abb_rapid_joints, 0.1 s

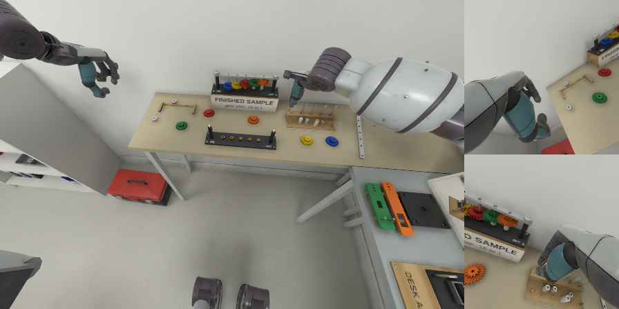R joints 99 46 -81 106 40 -69 73, 803 -150 98, 6 8 -99, 99 -11 5, 0, tips 21 46 153, 25 68 155, 9 55 87. L joints 83 88 -57 118 66 -59 39, 639 490 206, 1 1 -100, -100 -5 -1, 18, tips 24 -31 133, 26 -85 136, 9 -54 93. Torso joints 436. Base. Camera 205 10 576, 53 8 -84, 15 -99 0
T_ROB_R: MoveAbsJ [98.5,46.3,-81.0,105.6,40.2,-69.4,73.3], vmax, fine, tool0;
T_ROB_R: g_MoveTo 0.0;
T_ROB_R: Set_thumb [21.3,46.3,152.9];
T_ROB_R: Set_index [24.6,67.5,155.2];
T_ROB_R: Set_middle [8.7,54.9,87.2];
T_ROB_L: MoveAbsJ [83.5,88.5,-56.9,118.2,66.1,-59.2,38.8], vmax, fine, tool0;
T_ROB_L: g_MoveTo 17.7;
T_ROB_L: Set_thumb [24.3,-31.4,133.0];
T_ROB_L: Set_index [25.7,-84.7,135.6];
T_ROB_L: Set_middle [8.7,-54.2,92.7];
Set_torso [436.2];
Set_base [0.0,0.0,0.0];

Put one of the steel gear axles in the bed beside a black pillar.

T_ROB_R: MoveAbsJ [99.7,44.1,-81.9,109.4,39.9,-73.1,76.1], vmax, fine, tool0;
T_ROB_R: g_MoveTo 0.1;
T_ROB_R: Set_thumb [22.4,52.4,151.3];
T_ROB_R: Set_index [25.5,61.8,153.4];
T_ROB_R: Set_middle [8.7,54.9,84.0];
T_ROB_L: MoveAbsJ [83.4,88.5,-56.9,118.2,66.1,-59.1,38.8], vmax, fine, tool0;
T_ROB_L: g_MoveTo 17.8;
T_ROB_L: Set_thumb [24.1,-32.0,132.2];
T_ROB_L: Set_index [25.7,-84.8,135.6];
T_ROB_L: Set_middle [8.1,-54.1,92.6];
Set_base [0.1,-0.1,0.0];
